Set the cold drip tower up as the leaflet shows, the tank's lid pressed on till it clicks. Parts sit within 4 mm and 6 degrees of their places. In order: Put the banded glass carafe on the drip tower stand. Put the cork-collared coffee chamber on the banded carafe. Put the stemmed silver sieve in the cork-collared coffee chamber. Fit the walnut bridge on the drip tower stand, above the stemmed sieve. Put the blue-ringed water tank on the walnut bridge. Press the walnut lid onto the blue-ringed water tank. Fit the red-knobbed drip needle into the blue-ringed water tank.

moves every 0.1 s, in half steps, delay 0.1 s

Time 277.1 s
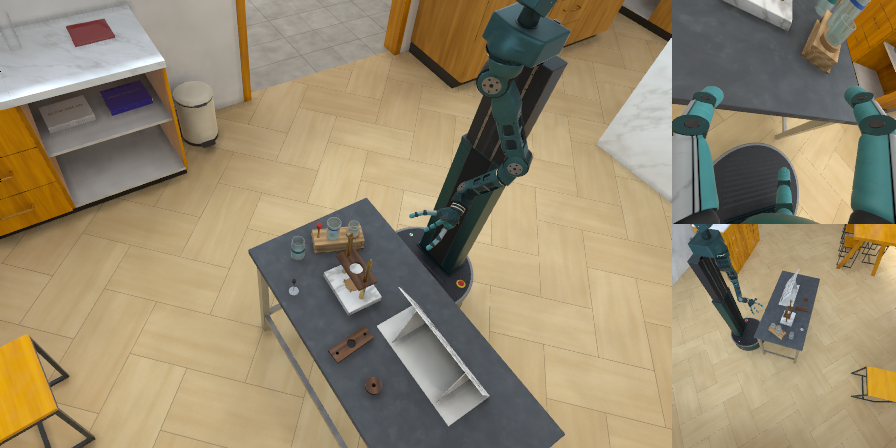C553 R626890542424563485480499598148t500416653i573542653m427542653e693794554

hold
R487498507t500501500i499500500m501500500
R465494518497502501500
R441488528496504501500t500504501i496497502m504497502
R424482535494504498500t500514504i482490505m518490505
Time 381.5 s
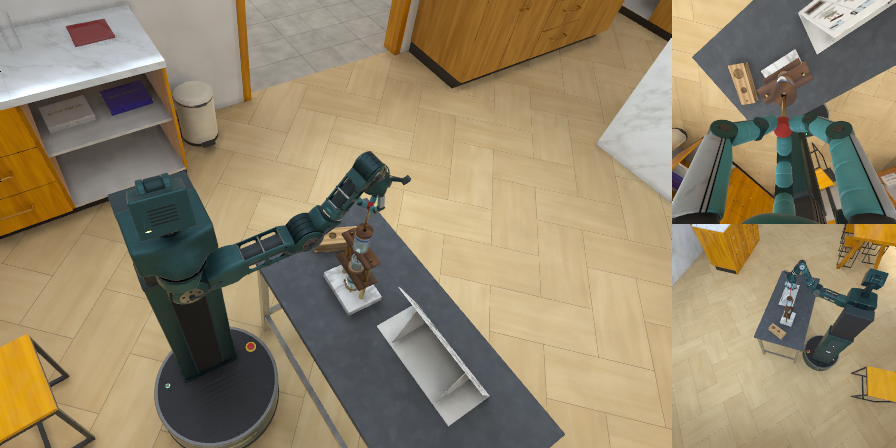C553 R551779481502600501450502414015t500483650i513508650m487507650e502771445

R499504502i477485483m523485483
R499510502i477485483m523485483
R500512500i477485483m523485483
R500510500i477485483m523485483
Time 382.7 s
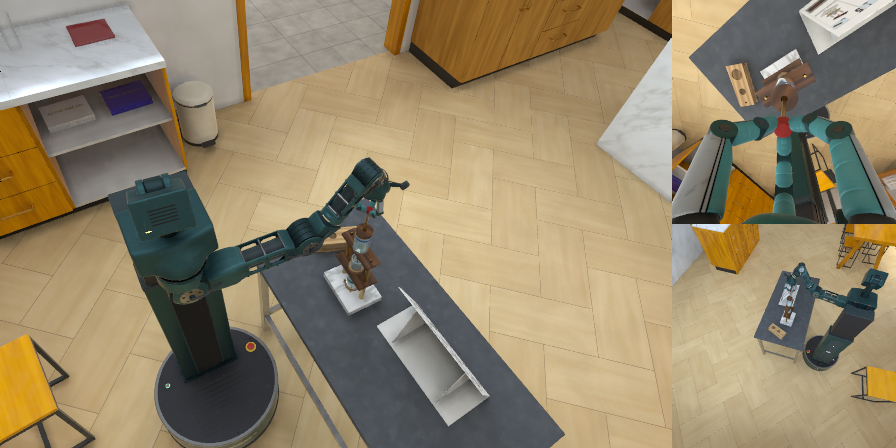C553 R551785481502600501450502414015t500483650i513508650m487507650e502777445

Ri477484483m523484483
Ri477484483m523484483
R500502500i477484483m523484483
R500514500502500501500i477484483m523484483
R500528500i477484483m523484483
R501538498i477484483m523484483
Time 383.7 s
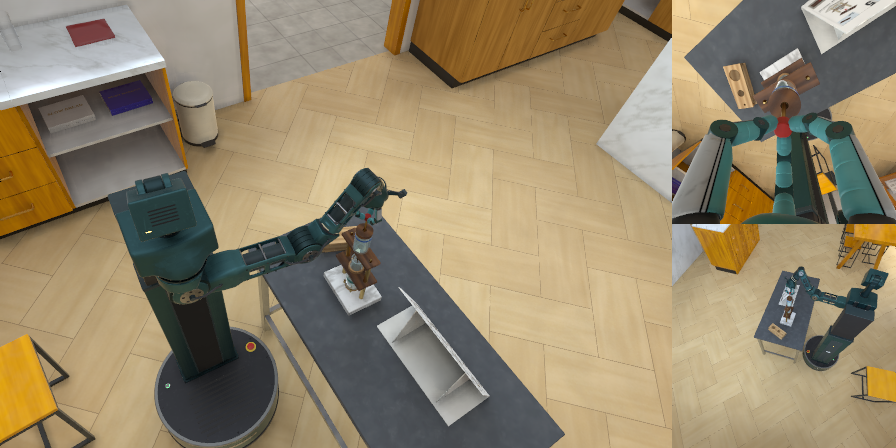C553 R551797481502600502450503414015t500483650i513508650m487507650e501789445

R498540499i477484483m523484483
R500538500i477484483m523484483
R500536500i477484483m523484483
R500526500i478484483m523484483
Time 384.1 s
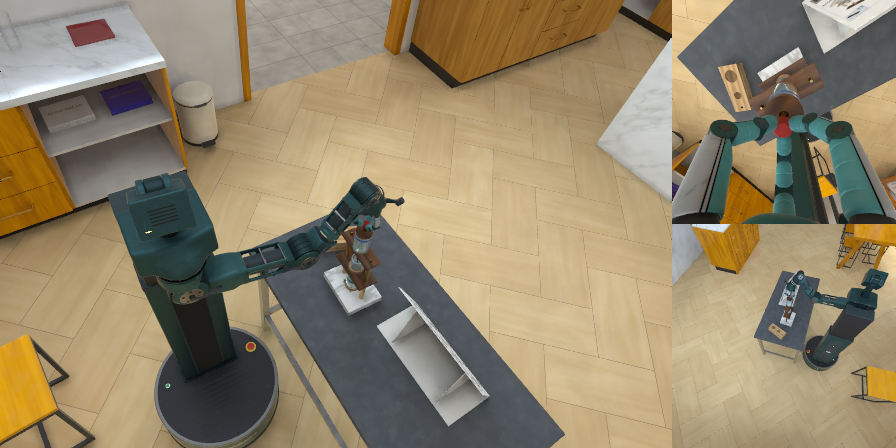C553 R551805481502600502450503414015t500483650i513508650m487507650e500797444

R500514500i478483483m523484483
R498508499i478483483m523484483
R498508499i478483483m522484483
Ri478483483m522484483
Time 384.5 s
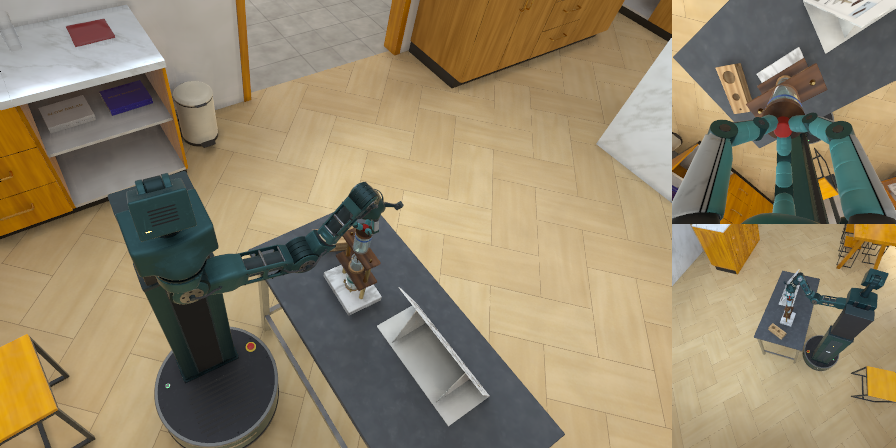C553 R551809481502600502450503414015t500483650i513508650m487507650e500799444

Ri478483483m522483483
Ri478483483m522483483
Ri478483483m522483483
Rt500515492i483487488m517487488
Rt500505498i494495497m506495497
Rt500499500i501500500m499500500
Rt500499500
Rt500499500i501501500m499501500
Rt500498500i501501500m499501500
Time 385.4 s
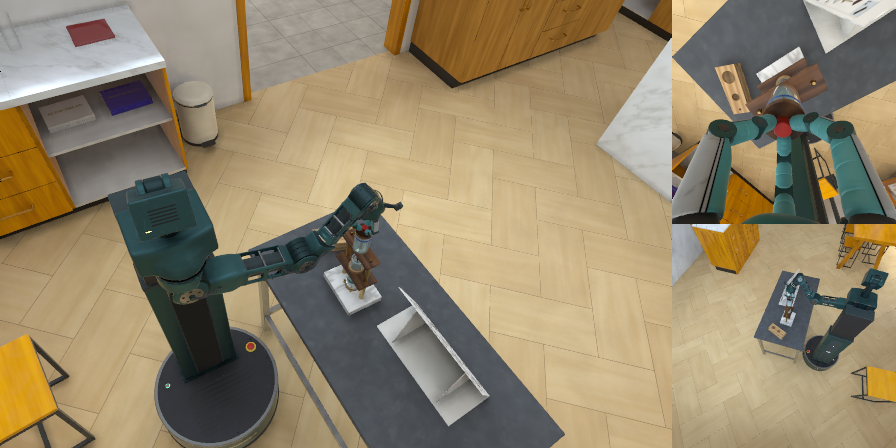C553 R551809481501600502450503414019t500480651i515509651m486508651e500799444

Ri502501500m498501500
Rm499501499
Rt500499500i503502500m497502500
Rt500498501i504502501m496502501
R500498500t500497501m495503502
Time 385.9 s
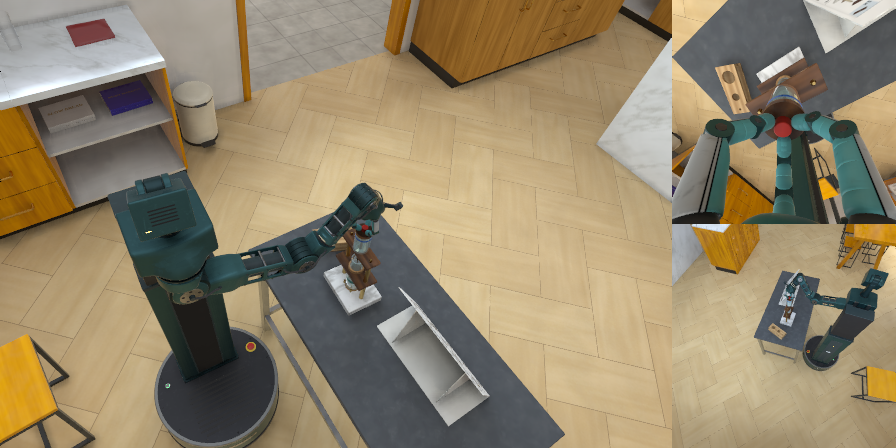C553 R551809481501600502450503414026t500478651i518511651m482510651e500799444

R500480500i503502501
R500458500t500497501i503502501m496502501
R500438500
R498428499t500496501i503502501m497502501
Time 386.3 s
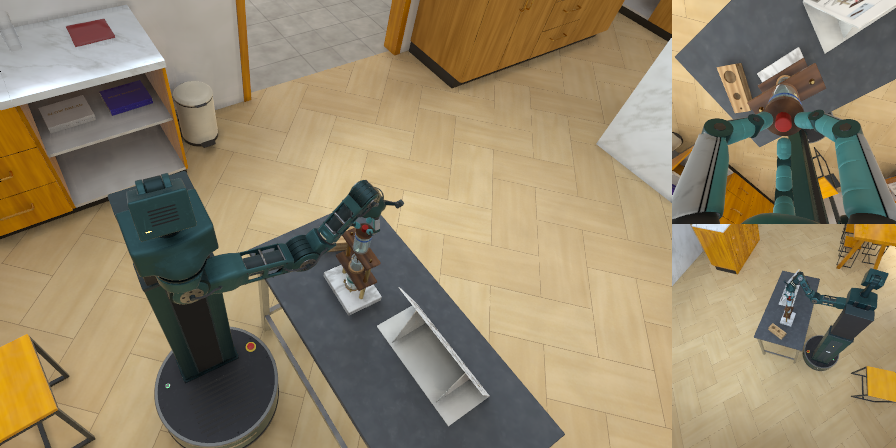C553 R551803481501600502450502414033t500475652i521512652m478512652e501792445

R498424499i503502500m497502500
R501428498t500497500
R501440498t500497500i503502500m497502500
R500454500m498501500
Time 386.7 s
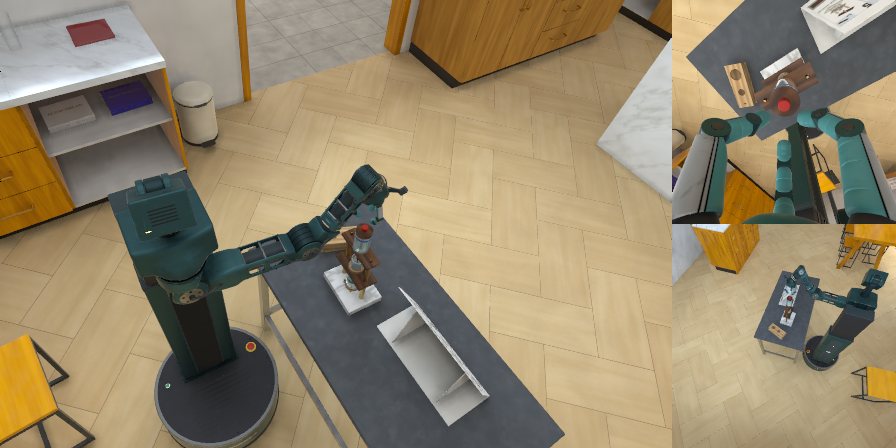C553 R551786481501600502450502414041t500471653i525514652m475514652e502778445

R500476500
R500492500
R500500500
hold
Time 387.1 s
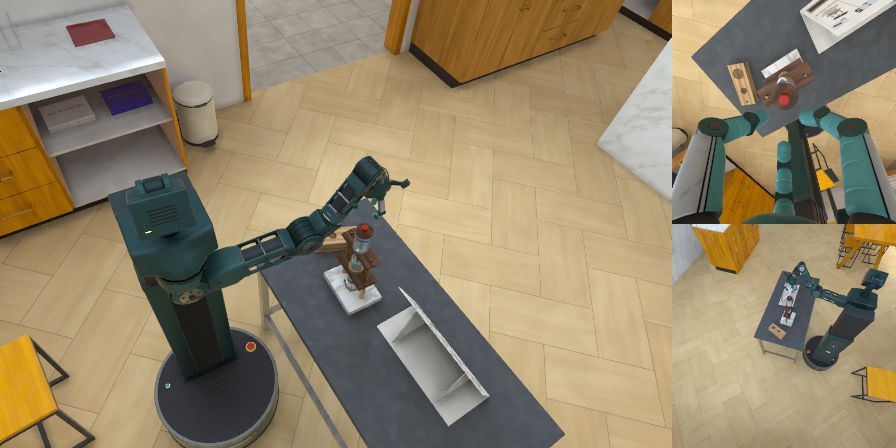C553 R551783481501600502450503414044t500470653i526515652m474515652e502775445

hold
hold
hold
hold
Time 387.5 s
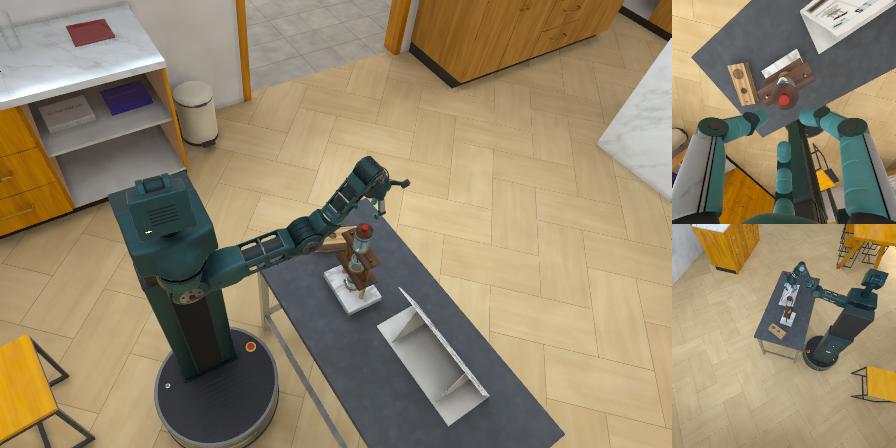C553 R551783481501600502450503414044t500470653i526515652m474515652e502775445

hold
hold
hold
hold
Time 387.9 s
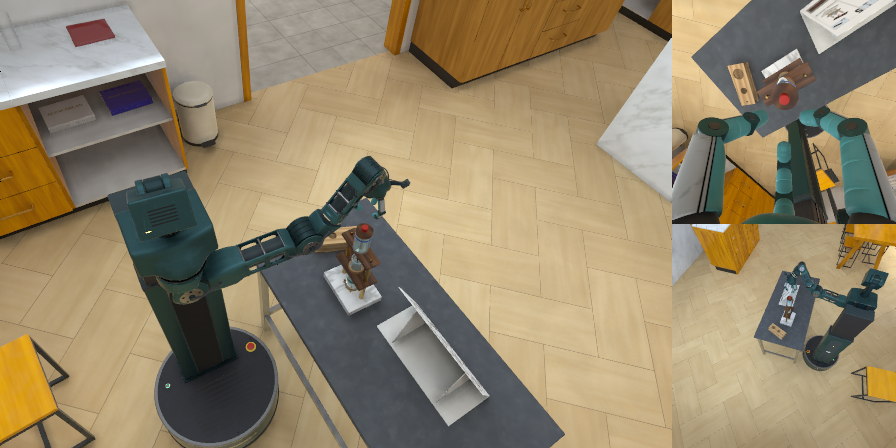C553 R551783481501600502450503414044t500470653i526515652m474515652e502775445

done
